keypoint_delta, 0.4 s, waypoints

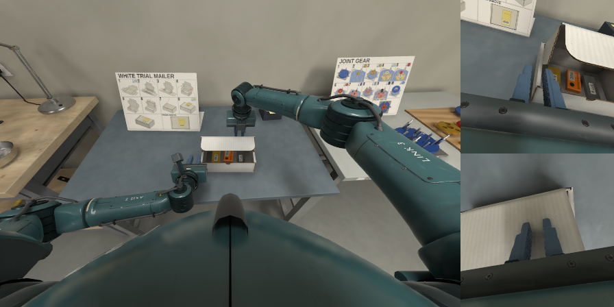R 40 463 504, 0 98 17, 100 0 1, 19. L -136 470 370, -2 35 94, 100 0 2, 18. Base. Head 0 50. Camera 602, 0 77 64, 100 0 0

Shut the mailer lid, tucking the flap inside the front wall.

R501502499501501500501501500 L524424489501539480501539480 B500500500
